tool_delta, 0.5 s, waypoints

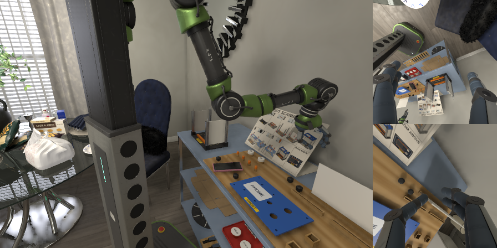R 532 347 679, 47 88 -2, 83 -45 -33, 26, tips 0 -22 146, 12 21 147, -12 21 147. L -427 190 1306, 32 94 -10, 29 0 96, 126, tips 0 75 145, 12 -74 147, -12 -74 147. Base. Camera 582, -1 34 94, 100 2 0

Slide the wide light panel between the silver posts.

R406579543518485448501t500499500i500500500m500499500 L499500500
